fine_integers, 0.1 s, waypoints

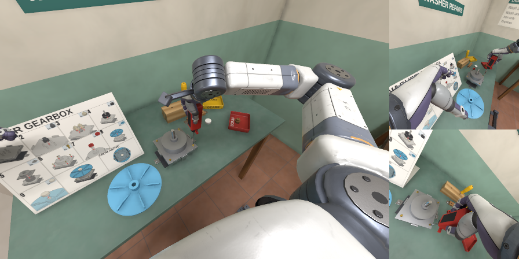R 466 -210 241, -2 -10 -100, 100 -3 -2, 36, tips 15 21 124, 21 72 125, 4 72 126, -12 71 122, -28 68 109. L 479 278 328, -32 -66 -68, -87 49 -7, 96, tips 15 12 123, 21 -104 125, 4 -106 125, -13 -107 122, -28 -104 102. Base. Head -28 48. Camera 120 -37 600, 59 -31 -74, -47 -88 0
46618,-21004,24064,22170,21427,-1227,3600,1495,2064,12438,2115,7153,12534,433,7175,12551,-1211,7116,12159,-2767,6842,10943,47895,27844,32779,11743,-20856,6017,9600,1512,1224,12297,2093,-10444,12465,400,-10623,12529,-1255,-10688,12155,-2816,-10438,10222,0,0,0,-4893,8398

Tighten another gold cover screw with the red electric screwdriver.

46644,-21053,23310,22159,21422,-1249,2166,1466,5365,11344,2054,5211,12001,450,6346,12268,-1234,6429,12048,-2749,6912,10940,47913,27824,32730,11717,-20740,6071,9600,1515,1223,12331,2097,-10577,12415,400,-10620,12530,-1256,-10690,12154,-2816,-10437,10222,-10,-10,10,-4875,8396
